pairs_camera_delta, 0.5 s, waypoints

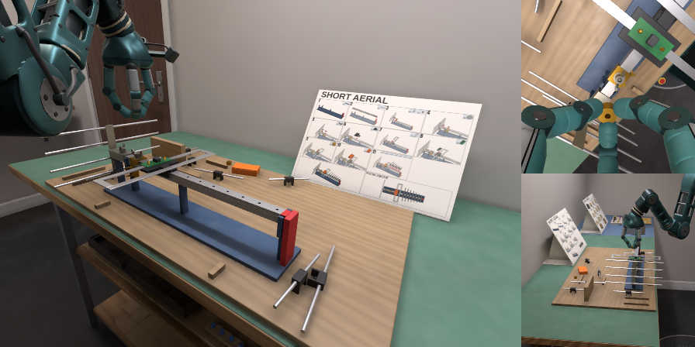R -279 -137 562, -6 92 38, -46 31 -83, 12, tips 0 -15 152, 13 7 152, -12 7 152. Base. Camera 315, 5 -92 -38

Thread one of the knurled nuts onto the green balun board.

position x=+68 y=+70 z=-14 rotation rx=-0.1 ry=+3.2 rz=+0.6 grip=-12 thumb thumb_x=+0 thumb_y=+8 thumb_z=-4 index index_x=-10 index_y=-5 index_z=-6 middle middle_x=+10 middle_y=-5 middle_z=-6 | base forward=+1 left=+0 turn_left=+0.0
